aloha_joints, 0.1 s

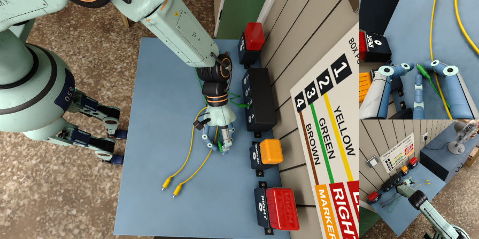R joints 2 57 77 -68 47 -55, 625 -196 19, 19 -69 -70, -20 67 -71, 25, tips 0 -21 147, 19 9 146, -18 9 146. Torso joints 285. Base. Camera 492 -363 628, -1 39 -92, 100 4 0
[0.039, 0.993, 1.346, -1.192, 0.815, -0.968, 0.18, 0.000, -0.021, 0.147, 0.019, 0.009, 0.146, -0.018, 0.009, 0.146, 0.285, 0.000, 0.000, 0.000]

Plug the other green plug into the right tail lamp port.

[0.039, 1.001, 1.342, -1.195, 0.813, -0.964, 0.08, 0.000, -0.014, 0.145, 0.011, 0.005, 0.143, -0.010, 0.005, 0.143, 0.285, 0.000, 0.000, 0.000]
